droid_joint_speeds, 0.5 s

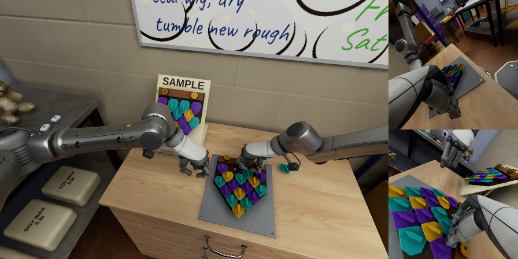R joints 80 59 -119 98 -19 14 94, 565 -153 32, -3 5 -100, 30 95 4, 0, tips 18 38 121, 20 60 123, 7 49 68, -11 47 60. L joints 53 48 -61 124 81 -60 -20, 486 41 93, 0 0 -100, 15 99 0, 5, tips 17 -36 122, 18 -67 124, 7 -47 80, -11 -44 71. Torso joints 733. Base. Camera 138 7 636, 72 7 -69, 9 -100 0

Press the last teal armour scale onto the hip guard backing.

[0.11, 0.18, 0.00, -0.04, 0.00, 0.32, -0.10, 0.96, -0.001, -0.006, 0.002, -0.002, 0.013, 0.002, 0.000, -0.002, 0.012, 0.002, -0.006, 0.015, 0.00, 0.00, 0.00, 0.00, 0.00, 0.00, 0.00, 0.96, 0.000, 0.000, 0.000, 0.000, 0.000, 0.000, 0.000, 0.000, 0.000, 0.000, 0.000, 0.000, 0.000, 0.000, 0.000, 0.000]
